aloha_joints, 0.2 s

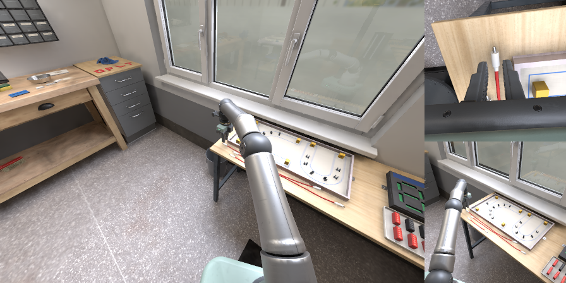R joints -17 65 13 38 -13 79 -39, 706 258 47, -1 -3 -100, 90 -43 0, 18. Torso joints 350. Base. Camera 14 170 658, 72 17 -67, 23 -97 0
[-0.303, 1.143, 0.229, 0.666, -0.234, 1.372, -0.673, 0.17, 0.350, 0.000, 0.000, 0.000]

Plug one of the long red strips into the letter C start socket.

[-0.278, 1.116, 0.241, 0.757, -0.223, 1.290, -0.676, 0.17, 0.350, 0.000, 0.000, 0.000]
